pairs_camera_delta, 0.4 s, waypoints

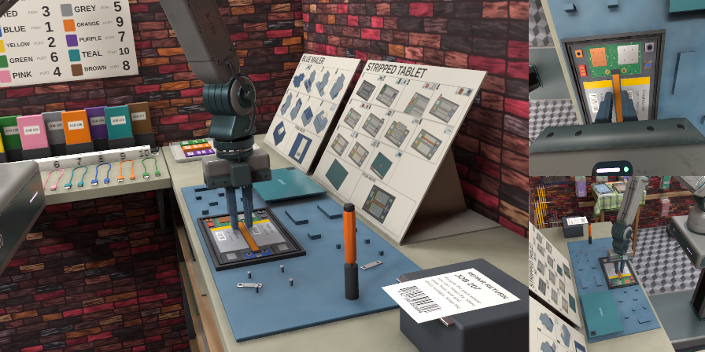R -41 80 928, 8 96 28, 96 -14 22, 14. Base. Camera 359, -8 -96 -28

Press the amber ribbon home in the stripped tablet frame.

position x=-11 y=+6 z=-24 rotation rx=-0.8 ry=-0.7 rz=+2.6 grip=+26 | base forward=+0 left=+0 turn_left=+0.0
